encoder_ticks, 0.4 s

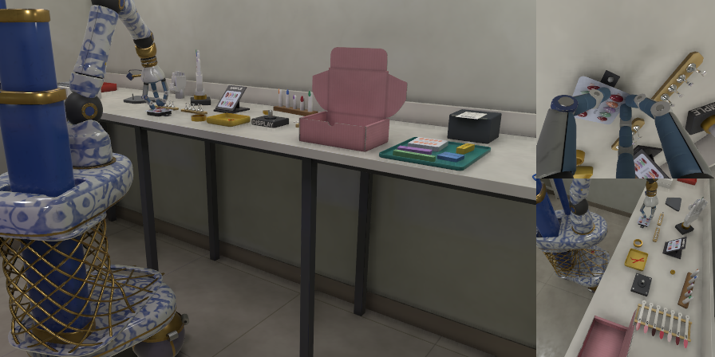R joints 37 16 43 107 -21 52 39, 514 -28 838, 18 -8 -98, 90 -39 20, 17, tips 0 -33 146, 7 4 147, -7 4 147. Torso joints 332. Base. Camera -1297 -922 1153, 92 24 -30, 24 -97 -1
2474,2233,2536,3266,1810,2641,2487,17,0,-33,146,7,4,147,-7,4,147,332,0,0,2048

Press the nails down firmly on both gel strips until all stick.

2478,2226,2537,3275,1815,2636,2485,19,0,-38,146,7,4,147,-7,4,147,332,0,0,2048
